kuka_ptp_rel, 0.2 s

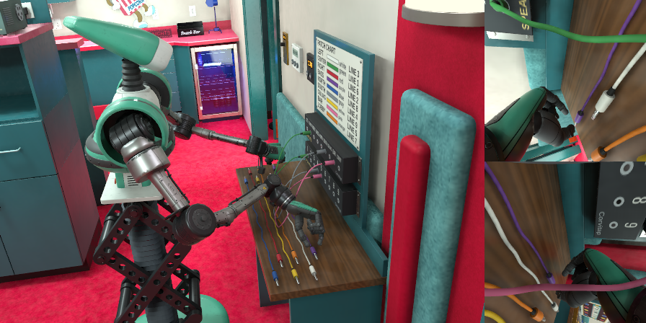R joints 30 30 -51 93 -17 -88 29, 516 -261 838, 0 -72 -69, 100 1 0, 12, tips 15 28 124, 15 66 126, 6 43 74, -10 41 66, -22 39 59. L joints 27 42 -46 96 -11 -79 29, 513 353 837, -1 72 -70, -100 -1 0, 11, tips 16 -28 124, 15 -66 125, 7 -43 74, -10 -40 66, -21 -39 60. Torso joints 317. Base. Camera 217 -1347 1638, 8 91 -41, 99 -13 -8

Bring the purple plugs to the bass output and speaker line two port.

R: PTP_REL {A1 -0.14, A2 0.21, A3 -0.16, A4 -0.32, A5 0.02, A6 1.10, A7 -0.02}
R: GRIP(12.1)
L: PTP_REL {A1 0.18, A2 -0.36, A3 -0.19, A4 -0.83, A5 -0.19, A6 0.64, A7 0.00}
L: GRIP(10.8)
